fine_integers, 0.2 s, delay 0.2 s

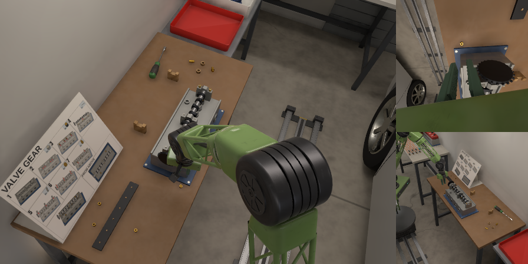R 717 -1 129, 11 -8 -99, 56 83 0, 20. Base. Camera 194 300 1205, 50 -31 -81, -40 -91 11
71736,-132,12898,8798,28806,-621,2014,0,0,0

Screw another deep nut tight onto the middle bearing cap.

71047,364,5337,7000,29199,-441,2014,-10,4,0
